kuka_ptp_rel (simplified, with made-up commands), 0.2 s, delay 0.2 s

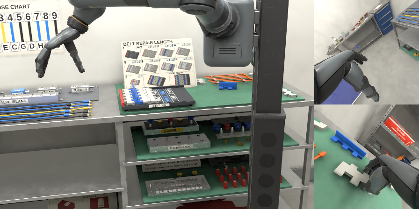R joints 5 110 -121 91 -68 9 -48, -162 -636 40, 0 -1 -100, -94 -33 0, 32, tips 16 23 123, 26 72 125, 6 72 124, -14 68 122. L joints 64 107 -60 105 -98 61 -135, 542 402 352, 0 0 -100, -92 -39 0, 96, tips 17 13 122, 29 -106 123, 6 -107 125, -18 -107 121. Torso joints 767. Base. Camera 38 1457 598, 19 -93 -31, -98 -18 -3

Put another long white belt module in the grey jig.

R: PTP_REL {A1 -1.35, A2 5.56, A3 9.03, A4 7.42, A5 -14.20, A6 7.43, A7 14.06}
R: GRIP(17.2)
L: PTP_REL {A1 0.13, A2 -0.25, A3 0.10, A4 0.03, A5 -0.24, A6 0.32, A7 0.23}
SET_base({forward 0.0, left 0.0, turn_left -0.05})
